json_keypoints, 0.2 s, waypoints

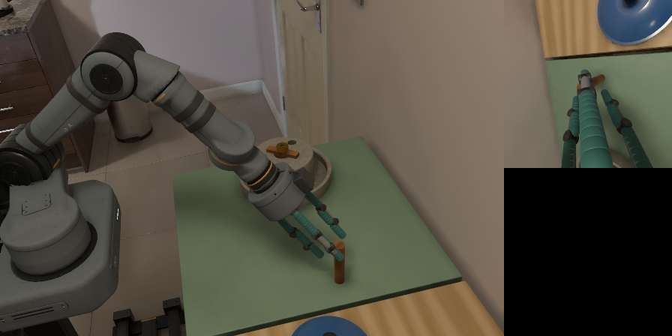R 569 -34 884, 54 -24 -81, -72 -63 -29, 54. Camera 363 -666 1593, 9 80 -60, 97 -19 -11
{"arm": {"points": [504.7, -4.9, 980.5, 595.7, -10.5, 894.3, 542.7, -56.7, 872.7]}}

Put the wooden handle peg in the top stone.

{"arm": {"points": [509.7, -6.9, 966.9, 596.6, -15.9, 878.6, 550.6, -56.0, 860.4]}}
